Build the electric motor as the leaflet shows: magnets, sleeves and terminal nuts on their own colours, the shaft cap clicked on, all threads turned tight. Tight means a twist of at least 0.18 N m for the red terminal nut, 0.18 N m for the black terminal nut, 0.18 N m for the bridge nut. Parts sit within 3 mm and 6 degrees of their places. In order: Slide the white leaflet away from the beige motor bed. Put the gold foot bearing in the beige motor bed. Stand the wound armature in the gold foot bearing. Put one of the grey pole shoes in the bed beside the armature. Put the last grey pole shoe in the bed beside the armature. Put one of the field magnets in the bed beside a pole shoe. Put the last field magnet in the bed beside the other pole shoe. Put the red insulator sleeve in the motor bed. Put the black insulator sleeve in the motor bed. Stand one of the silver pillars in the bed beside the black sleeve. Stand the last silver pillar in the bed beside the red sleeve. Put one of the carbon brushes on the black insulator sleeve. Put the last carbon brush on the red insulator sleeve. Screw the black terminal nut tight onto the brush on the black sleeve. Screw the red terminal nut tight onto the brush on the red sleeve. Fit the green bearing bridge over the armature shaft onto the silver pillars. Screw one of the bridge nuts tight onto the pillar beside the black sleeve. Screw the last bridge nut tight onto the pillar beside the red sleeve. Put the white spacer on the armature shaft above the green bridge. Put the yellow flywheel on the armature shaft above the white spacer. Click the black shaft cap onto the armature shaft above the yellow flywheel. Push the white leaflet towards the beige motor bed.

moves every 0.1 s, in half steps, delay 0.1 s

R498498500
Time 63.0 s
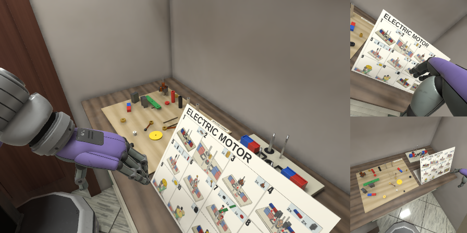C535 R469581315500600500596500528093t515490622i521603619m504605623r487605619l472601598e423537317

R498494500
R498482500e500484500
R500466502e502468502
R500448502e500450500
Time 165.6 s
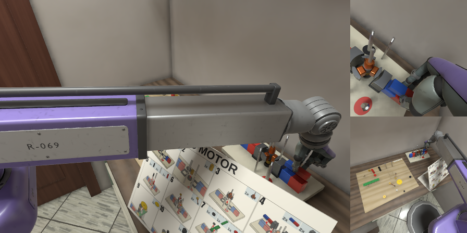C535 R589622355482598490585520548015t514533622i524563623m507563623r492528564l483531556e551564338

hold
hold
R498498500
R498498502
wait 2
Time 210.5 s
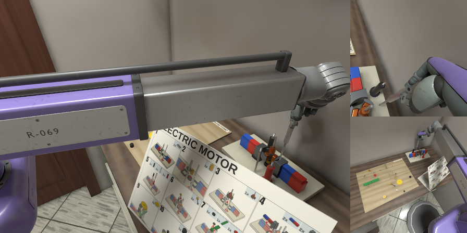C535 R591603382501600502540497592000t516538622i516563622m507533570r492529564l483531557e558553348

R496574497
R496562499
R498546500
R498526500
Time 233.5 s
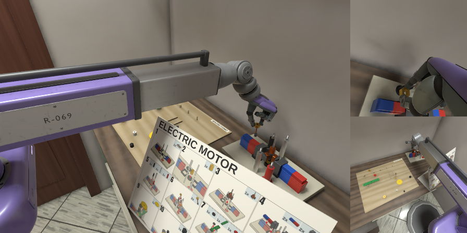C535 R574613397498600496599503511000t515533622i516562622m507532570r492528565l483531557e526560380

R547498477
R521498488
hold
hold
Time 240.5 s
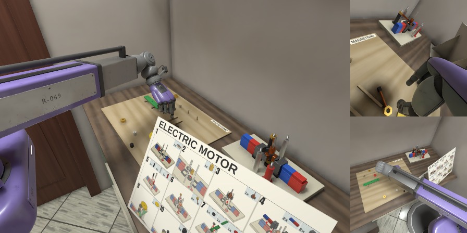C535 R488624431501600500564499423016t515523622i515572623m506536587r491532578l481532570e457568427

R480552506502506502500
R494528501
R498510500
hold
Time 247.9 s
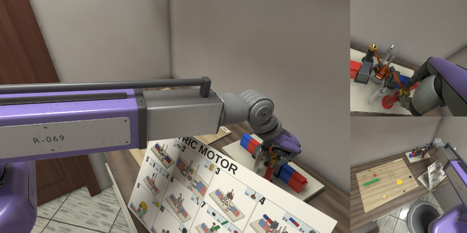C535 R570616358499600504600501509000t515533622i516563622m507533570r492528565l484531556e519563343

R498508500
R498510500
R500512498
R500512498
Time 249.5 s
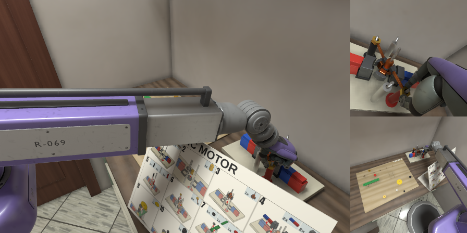C535 R570622358499600504600501509000t515533622i516563622m507533570r492528565l484531556e519568343

Rt500499500r499500500
Ri500501500r500500499
Rt500496500i500504500r500500499
Ri500505500
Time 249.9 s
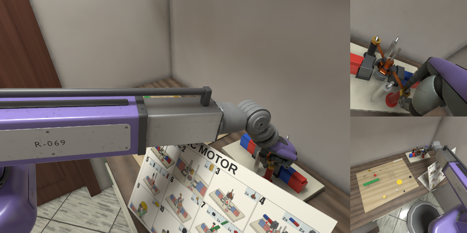C535 R570622358499600504600501509003t515531622i516565623m507533570r492528565l483531556e519568343

Ri500503500
Rt500495500i499503500m500500506r500501505l500500506
Rt500496500m500501506r500501506l499500505
R500484500m499502511l499501509
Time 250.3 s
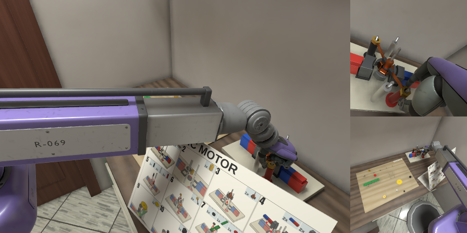C535 R570622358499600504600501509009t515527622i515569623m507533571r492529566l483531558e519568343

R500460500m500501505r499501503l499500504
R487442506500504500500m500501503r499501503l500500506
R462436515500510500500m500501503r499501503l500500505
R434446528500520500500t500497500i500503500r500501503
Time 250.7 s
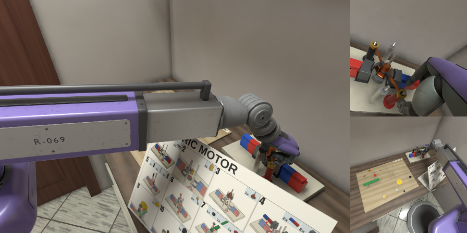C535 R570616359499600504600501508013t515524622i515571623m507534580r492530573l482531565e519563344

R411460540500528500500i500504500m500501503r500501503
R395474547498532500500m500501503l501501502
R386482551498536502500m500501503
R382490553498538502500r500500501
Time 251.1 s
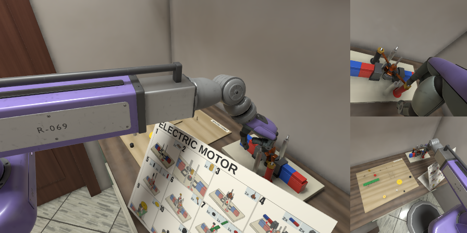C535 R555608365500600504600500492018t514521622i515574623m507535584r491531577l482531569e503556352

R377494556498538502500m499501502l500501501
R373500557498540502500
R371504559498540502500m500500501
R371514559498540502500
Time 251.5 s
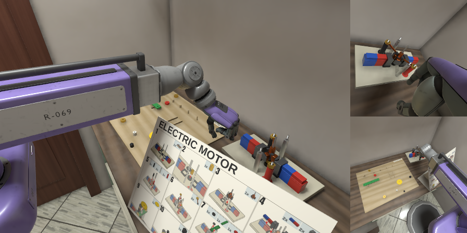C535 R532607376501600503595500468019t514521622i515574623m506536586r491531578l482532570e483555366

R375524557497540504500
R386538551497538504500
R395552547497534504500
R413570540499528504500
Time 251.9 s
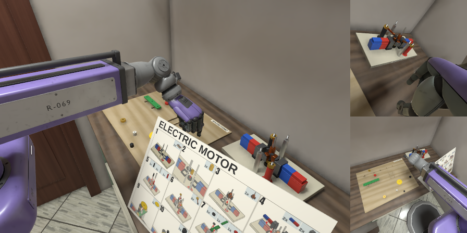C535 R508611387502600501583499444019t514521622i515575623m506536587r491531578l482532570e465558380

R431584531499522504500
R455586520499514504500
R476576510
R491552502
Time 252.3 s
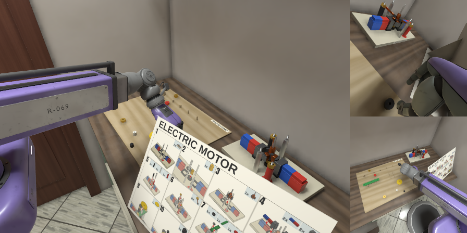C535 R494625393501600500573499432019t514521622i515575623m506536587r491531578l482532570e456570389

R498524500
hold
hold
hold
R500500498
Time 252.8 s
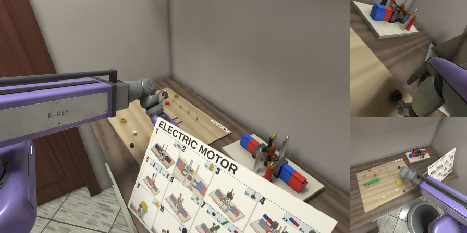C535 R493632394500600500573500431019t514521622i515575623m506536587r491531578l482532570e456576390

hold
hold
R503500496
hold
hold
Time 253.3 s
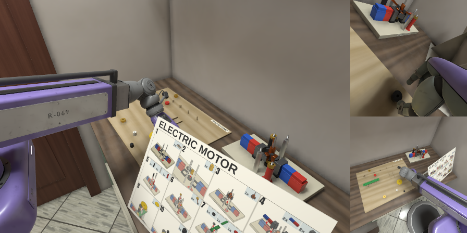C535 R493633393500600500573500431019t514521622i515575623m506536587r491531578l482532570e456576390

hold
R498516500
R498534502502502498500t500502500i500498500
R500542502t500505500i500495500
R500538500
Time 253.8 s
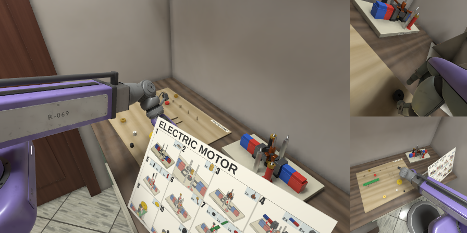C535 R493636394500600500573500431019t514521622i515574623m506536587r491531578l482532570e456578391

R500524498t500505500i500495500
Rt500504500i500495500
Rt500504500i500495500
Rt501504500i501495499
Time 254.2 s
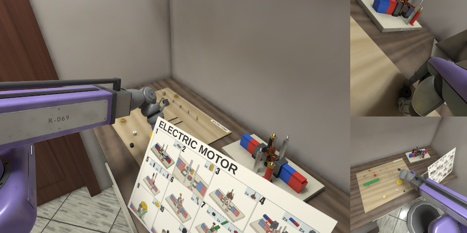C535 R493641394501600500572500431010t515527622i515568623m506536587r491531578l482532570e456583391

Rt500502499i500497499
Rt501507498i501492499m500499498r500499497l501500499
Rt501513496i502488498m500498496r500499496l501499496
Rt501514495i502486497m500498496r500499496l502499496
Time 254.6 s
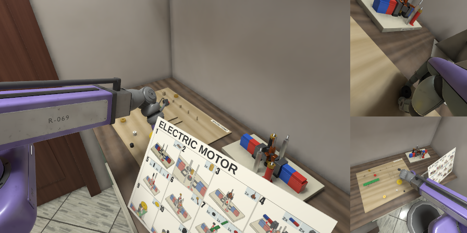C535 R493641394501600501572500431008t515528622i515566622m506536586r491531578l482532570e456583391

Ri502486497m500498496r500499496l502499496
Rt501513496m500498496r500499496l502500496
Rm500499496r500499496l501499496
Rm500499496r500499496l501499496
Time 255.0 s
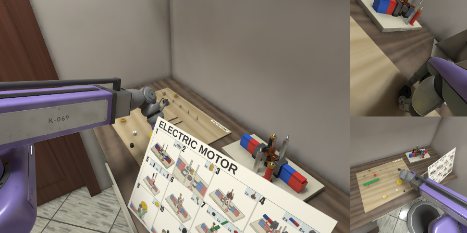C535 R493641394501600501572500431004t515530621i515565623m507533581r492530573l484531564e456583391

Ri502486497m500499496r500499496l500499496
Rm500499496r500499496
R498496498m500499496r500499496
Ri502488497m500499496r500500496l500501499
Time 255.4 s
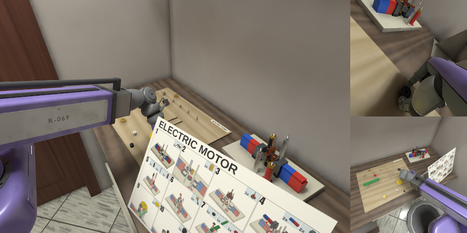C535 R493641394501600501572500431004t515529622i516564622m507532576r492529569l484530559e456583391

hold
Rt501514495m500500497r500500497l500501499
hold
R502486498i502487497m500501498r500500497
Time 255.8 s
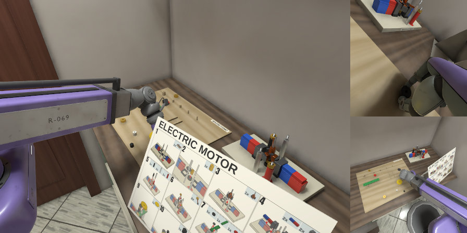C535 R493641394501600501572500431004t515529622i516564622m507531572r492528566l483531557e456583391

R502462498
R509436498
R517422497
R535418497500498500500
